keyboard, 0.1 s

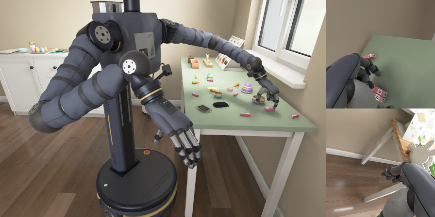R 30 305 393, 0 100 0, 81 0 -59, 96, tips 15 -12 123, 21 106 124, 4 106 125, -13 107 122, -28 104 102. L 537 428 920, 0 100 1, -78 -1 62, 41, tips 15 -8 125, 15 -85 125, 6 -43 74, -10 -40 66, -21 -39 59. Base. Camera 472, 0 44 90, 100 0 0

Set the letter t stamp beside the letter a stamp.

L> a5 s2 e7
